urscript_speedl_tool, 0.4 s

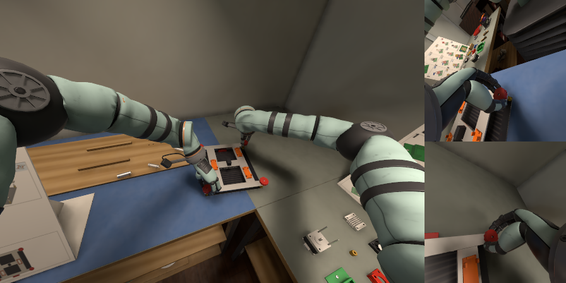R 170 436 494, -1 100 -1, 58 1 81, 25, tips 12 20 104, 20 56 105, 6 58 105. L 1 434 252, 0 100 0, -84 0 55, 24, tips 14 -21 104, 20 -58 105, 5 -57 105. Base. Head -12 30. Camera 483, 3 67 75, 100 -4 0

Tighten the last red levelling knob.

speedl(in_tool([0.002, -0.002, 0.000, 0.00, 0.00, 1.32]), a=5) # right
rq_move(226) # right
set_thumb([0.001, -0.001, 0.000]) # right
set_index([0.000, 0.000, 0.000]) # right
set_middle([0.000, 0.000, 0.000]) # right
speedl(in_tool([-0.001, 0.001, 0.001, 0.01, 0.00, 1.34]), a=5) # left
rq_move(226) # left
set_thumb([0.000, 0.000, 0.000]) # left
set_index([0.000, 0.000, 0.000]) # left
set_middle([0.000, 0.000, 0.000]) # left
set_base([0.000, 0.000, 0.000])
set_head([0.00, 0.00])
